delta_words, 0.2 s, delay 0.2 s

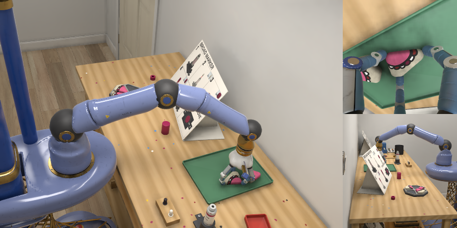R 355 1031 887, 0 100 0, -86 0 51, 71, tips 0 -37 147, 47 28 147, -35 20 146. Base. Camera 1053, 7 64 77, 99 -10 0

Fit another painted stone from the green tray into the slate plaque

R up 5 close 17t500511497i484490499m516491496
